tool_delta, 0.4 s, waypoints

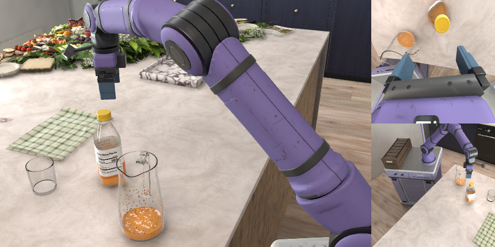R -212 463 1059, -1 100 2, -4 -2 100, 94. Camera 792, -1 48 88, 100 2 0

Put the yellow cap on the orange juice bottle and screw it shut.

done
